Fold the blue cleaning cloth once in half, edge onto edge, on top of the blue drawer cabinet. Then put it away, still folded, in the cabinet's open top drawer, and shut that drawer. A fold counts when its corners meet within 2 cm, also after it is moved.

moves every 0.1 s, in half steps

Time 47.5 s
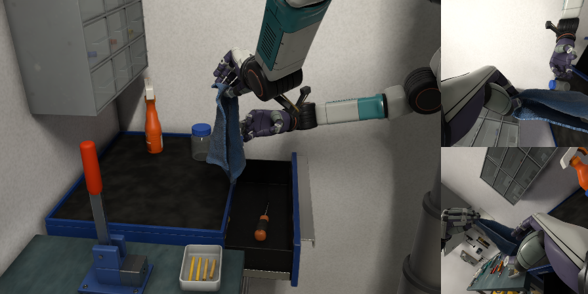C526 R524605486477492403403491523045t515517622i521577623m504577623r488578620l472580607e633591507 L504571464443564551471543414000t516461622i519446621m505449624r487452619l472450606e532491364

hold
hold
hold
hold
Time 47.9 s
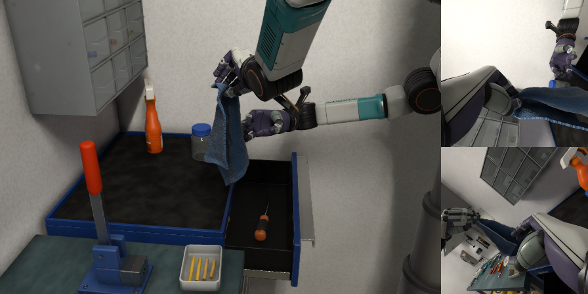C526 R524605486477492403403491523045t515517622i521577623m504577623r488578620l472580607e633591507 L504571464443564551471543414000t516461622i519446621m505449624r487452619l472450606e532491364

hold
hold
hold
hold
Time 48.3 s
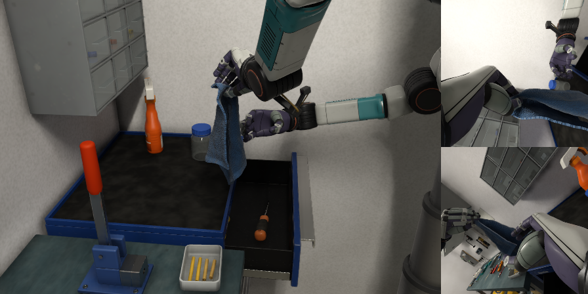C526 R524605486477492403403491523045t515517622i521577623m504577623r488578620l472580607e633591507 L504571464443564551471543414000t516461622i519446621m505449624r487452619l472450606e532491364

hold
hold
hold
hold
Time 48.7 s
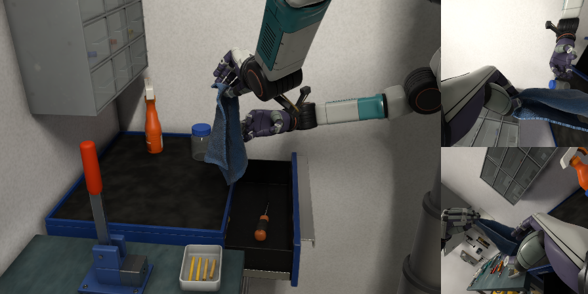C526 R524605486477492403403491523045t515517622i521577623m504577623r488578620l472580607e633591507 L504571464443564551471543414000t516461622i519446621m505449624r487452619l472450606e532491364

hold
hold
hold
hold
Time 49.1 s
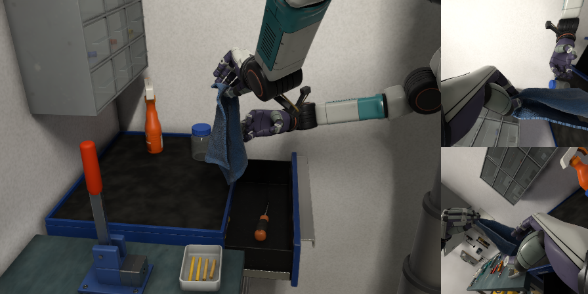C526 R524605486477492403403491523045t515517622i521577623m504577623r488578620l472580607e633591507 L504571464443564551471543414000t516461622i519446621m505449624r487452619l472450606e532491364

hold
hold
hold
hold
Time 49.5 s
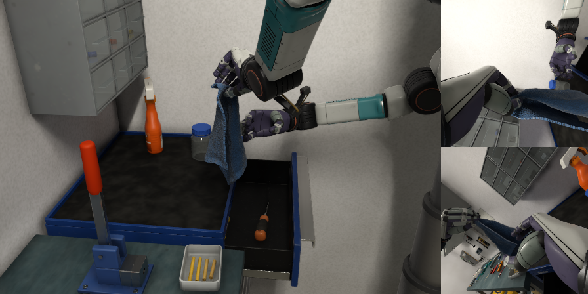C526 R524605486477492403403491523045t515517622i521577623m504577623r488578620l472580607e633591507 L504571464443564551471543414000t516461622i519446621m505449624r487452619l472450606e532491364

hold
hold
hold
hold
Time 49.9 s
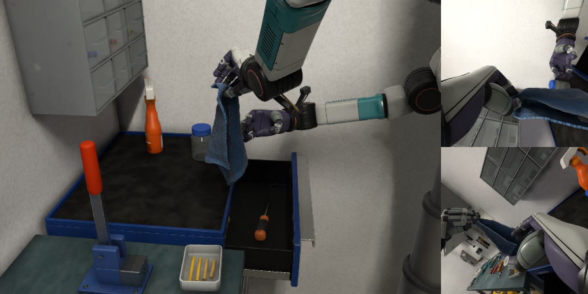C526 R524605486477492403403491523045t515517622i521577623m504577623r488578620l472580607e633591507 L504571464443564551471543414000t516461622i519446621m505449624r487452619l472450606e532491364

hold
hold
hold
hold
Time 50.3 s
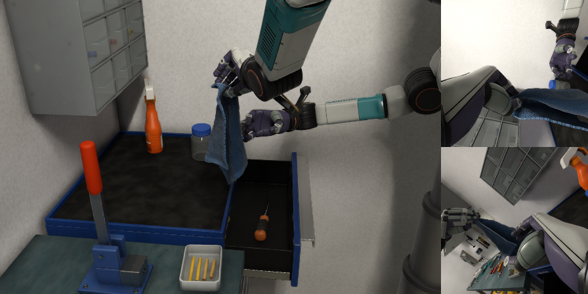C526 R524605486477492403403491523045t515517622i521577623m504577623r488578620l472580607e633591507 L504571464443564551471543414000t516461622i519446621m505449624r487452619l472450606e532491364

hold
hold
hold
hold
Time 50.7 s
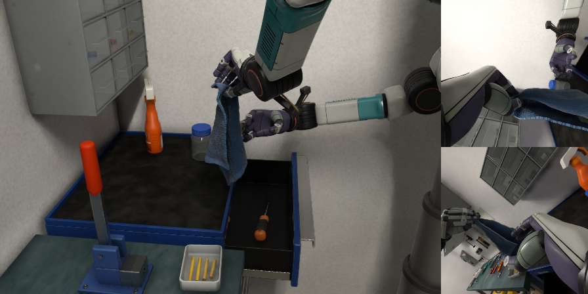C526 R524605486477492403403491523045t515517622i521577623m504577623r488578620l472580607e633591507 L504571464443564551471543414000t516461622i519446621m505449624r487452619l472450606e532491364

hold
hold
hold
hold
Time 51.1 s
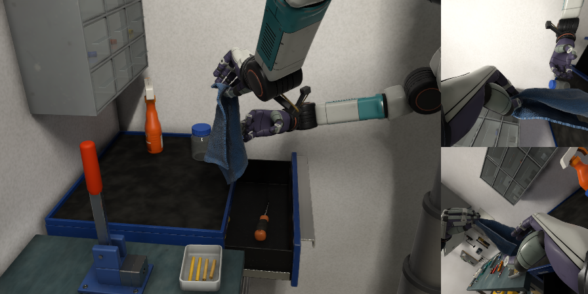C526 R524605486477492403403491523045t515517622i521577623m504577623r488578620l472580607e633591507 L504571464443564551471543414000t516461622i519446621m505449624r487452619l472450606e532491364

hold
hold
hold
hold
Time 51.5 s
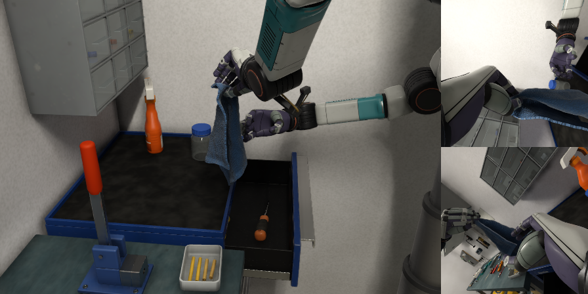C526 R524605486477492403403491523045t515517622i521577623m504577623r488578620l472580607e633591507 L504571464443564551471543414000t516461622i519446621m505449624r487452619l472450606e532491364

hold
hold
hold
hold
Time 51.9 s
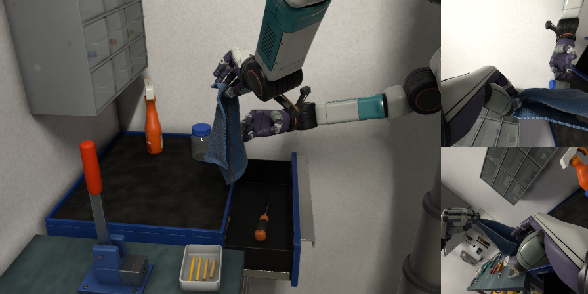C526 R524605486477492403403491523045t515517622i521577623m504577623r488578620l472580607e633591507 L504571464443564551471543414000t516461622i519446621m505449624r487452619l472450606e532491364

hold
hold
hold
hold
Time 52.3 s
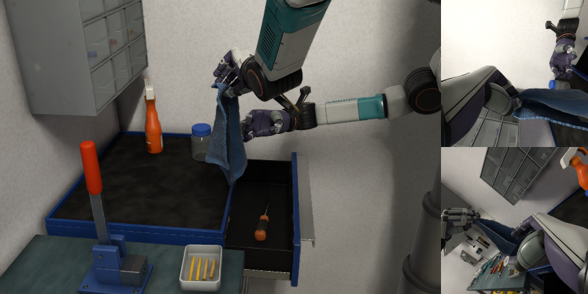C526 R524605486477492403403491523045t515517622i521577623m504577623r488578620l472580607e633591507 L504571464443564551471543414000t516461622i519446621m505449624r487452619l472450606e532491364

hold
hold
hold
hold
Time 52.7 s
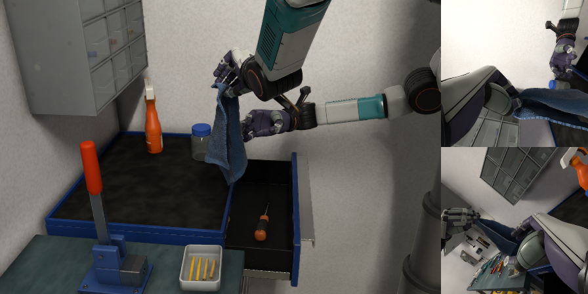C526 R524605486477492403403491523045t515517622i521577623m504577623r488578620l472580607e633591507 L504571464443564551471543414000t516461622i519446621m505449624r487452619l472450606e532491364

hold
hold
R485498495506492491500t500501500i500499500m500499500r500498500l500499500e485486525
R469496490512484482500t500504500i500496500m500496500r500495500l500496501e465470550
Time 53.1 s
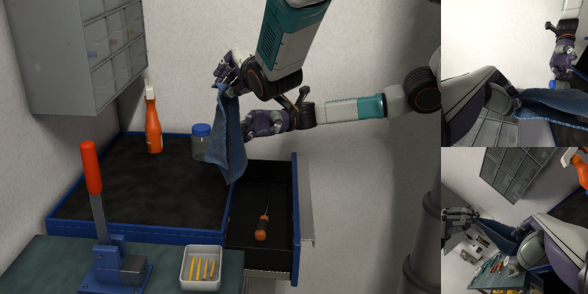C526 R523605485479494402402494521045t515517622i521577623m504577623r488578620l472580607e632590509 L504571464443564551471543414000t516461622i519446621m505449624r487452619l472450606e532491364

R463496491515482478500t500506499i500497500m500498500l500496501e452456556
R463498491517482477500t501519496i500490499m500495499e445450548
R465498489516482479500t500501500i500498500m500498500e442446537
R471498484514484480500t500504499i500496499m500497499l500499500e444450525
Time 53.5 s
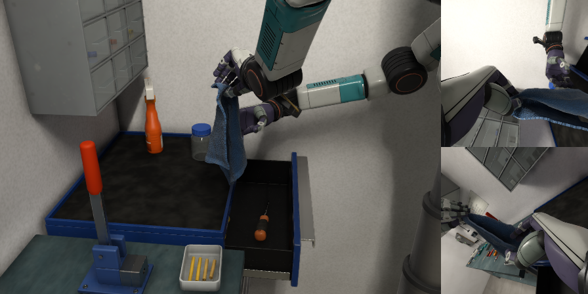C526 R515605483493507400401508507027t516530620i521570623m504573622r488573620l472576607e620579519 L504571464443564551471543414000t516461622i519446621m505449624r487452619l472450606e532491364

R480500480511490488500t499492502i500503501m500501501e463466513
R489502475505496495500i500503500e483486503
R498502471i500503500e494496501
R498502469e498498500
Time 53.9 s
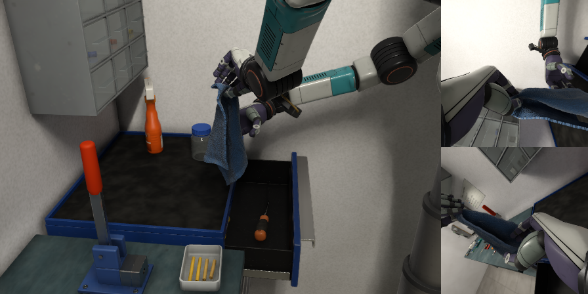C526 R512605478499512401401514503036t515523622i521573623m504574623r488573620l472575607e615574521 L504572464443564551471543414000t516461622i519446621m505449624r487452619l472450606e532491364

R498502469e496498499
R498504469e496498499
R500502471e496498499
R501502474e496500497
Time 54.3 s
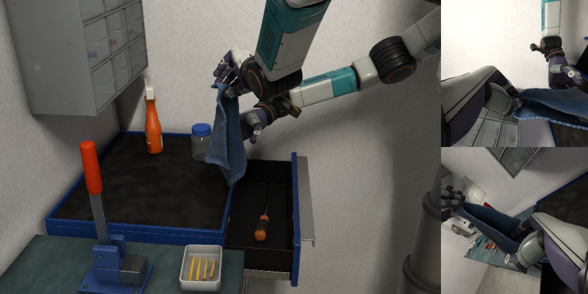C526 R512606471499512401401514503036t515522622i521573623m504574623r488573620l472575607e614574520 L504572464443564551471543414000t516461622i519446621m505449624r487452619l472450606e532491364

R501500484
hold
hold
R500500500
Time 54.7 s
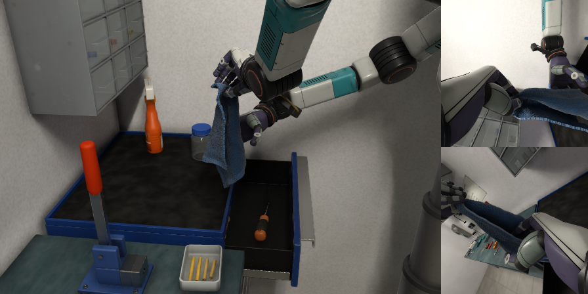C526 R512606469499512401401514503036t515522622i521573623m504574623r488573620l472575607e614574520 L504571464443564551471543414000t516461622i519446621m505449624r487452619l472450606e532491364

hold
hold
hold
hold
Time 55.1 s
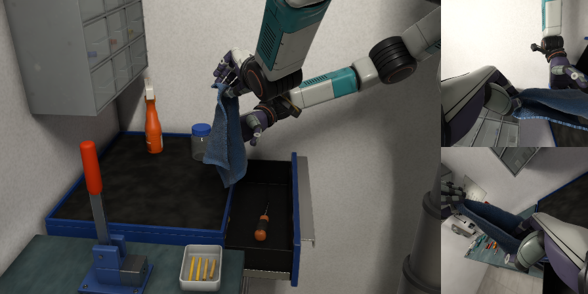C526 R512606469499512401401514503036t515522622i521573623m504574623r488573620l472575607e614574520 L504572464443564551471543414000t516461622i519446621m505449624r487452619l472450606e532491364

hold
hold
hold
hold
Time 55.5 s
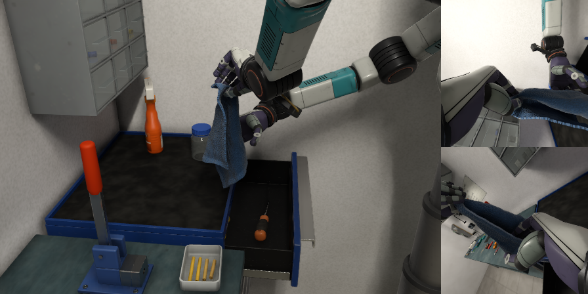C526 R512606469499512401401514503036t515522622i521573623m504574623r488573620l472575607e614574520 L504571464443564551471543414000t516461622i519446621m505449624r487452619l472450606e532491364

hold
hold
hold
hold
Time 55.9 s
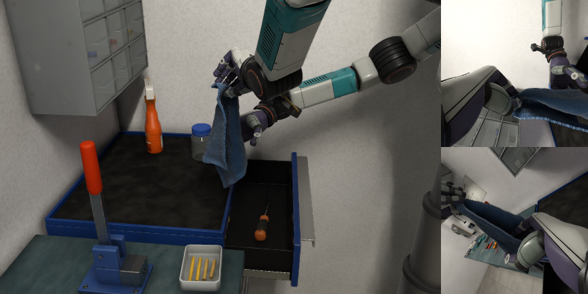C526 R512606469499512401401514503036t515522622i521573623m504574623r488573620l472575607e614574520 L504571464443564551471543414000t516461622i519446621m505449624r487452619l472450606e532491364

hold
hold
hold
R502498498t500502500i500501500m500498500r500498500l500497500
R503500495t500505500i500498500m500495500r500495500l500493500
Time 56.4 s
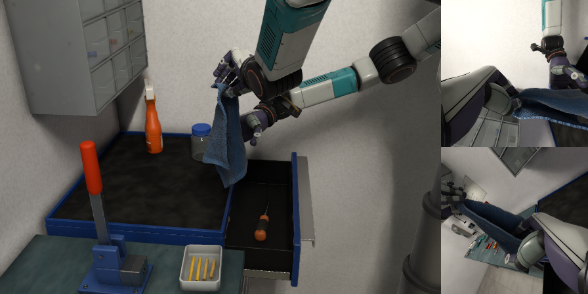C526 R512606469499512401401514503035t515523622i521574623m504573623r488572620l472573608e614574520 L504571464443564551471543414000t516461622i519446621m505449624r487452619l472450606e532491364

R504500493t500506500i500497501m500494500r500494500l500492500e498496508
R502500492t500505500m500494500r500494500l500493500e496492509
R501498496t500505500i500495500m500494500r500494500l500494500
R501498496t500504500i500492500m500494500r500494500
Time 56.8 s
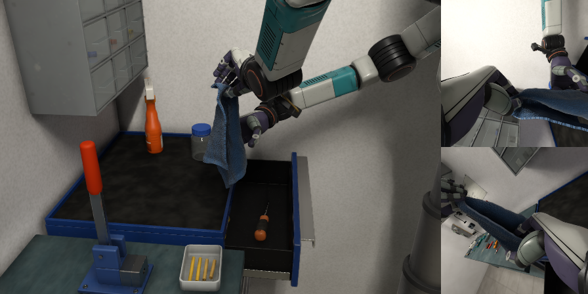C526 R512606468499512401401514503022t515530622i521569623m504565623r488564620l472564608e614573521 L504572464443564551471543414000t516461622i519446621m505449624r487452619l472450606e532491364

Rt500505500i500490499m500494500r500494500l500496500
R500500498t500505500m500494500r500494500l500497500
Rt500505500i500495499m500494500r500494500l500497500
Rt500504500i500495499m500494500r500494500l501497500
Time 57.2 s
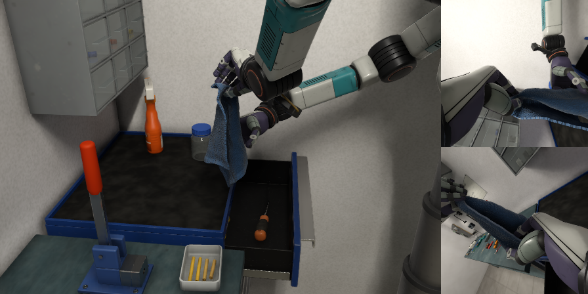C526 R512606467499512401401514503008t515535622i521559622m504557623r488557620l472560608e614573521 L504571464443564551471543414000t516461622i519446621m505449624r487452619l472450606e532491364

Rt500505500m500494499r500494500l501497500
Rt500505500m500494500r500494499l500497500
Rt500505500i500496499m500494500r500494499l500496500
Rt500505500i500495499m500494500l500496499
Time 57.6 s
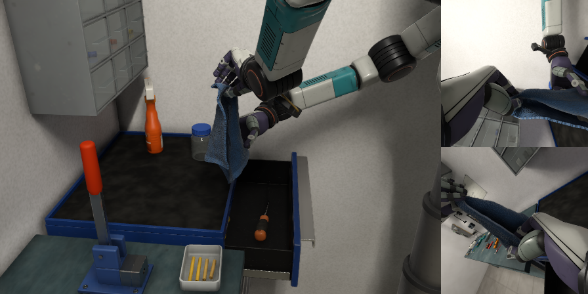C526 R512606467499512401401514503000t515539623i521555621m504551624r488549619l472556607e614573521 L504571464443564551471543414000t516461622i519446621m505449624r487452619l472450606e532491364

Rt500507499l500495499
Rt500506499i500495499l500496499
Rt500504498i500495498l500501500
Rl500499500
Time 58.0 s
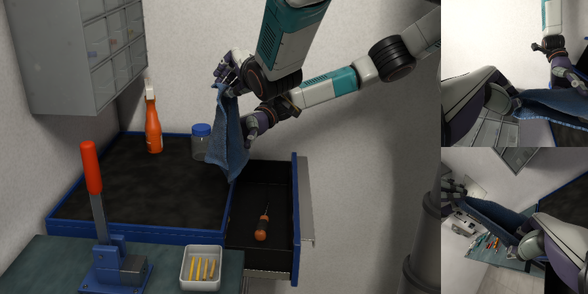C526 R512606467499512401401514503000t515538624i522553620m504550625r488548619l472553607e614573521 L504571464443564551471543414000t516461622i519446621m505449624r487452619l472450606e532491364

Rt501510496i499497499m501495497l500498500
Rt502518493i499494498m501494496
Rt503524490i499491497m501492496
Rt503524490
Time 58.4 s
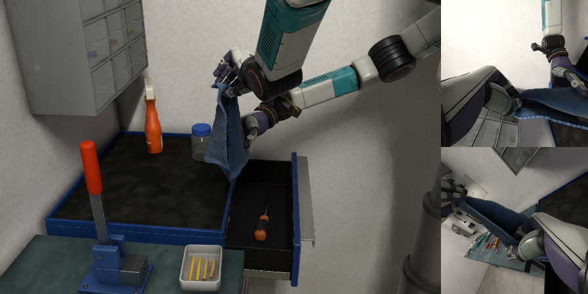C526 R512606467499512401401514503000t515539623i522553620m504551624r488548619l472550606e614573521 L504571464443564551471543414000t516461622i519446621m505449624r487452619l472450606e532491364

hold
hold
Ri498490496
hold
hold
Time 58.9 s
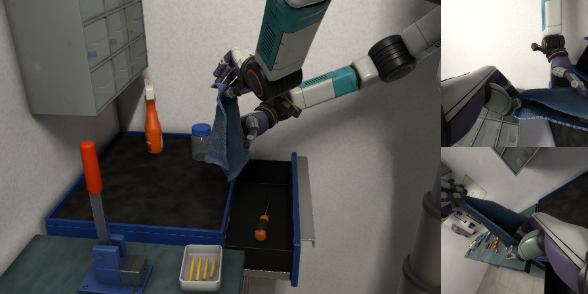C526 R512606467499512401401514503000t514540623i521553621m504551625r488548619l472550606e614573521 L504571464443564551471543414000t516461622i519446621m505449624r487452619l472450606e532491364

hold
hold
hold
hold
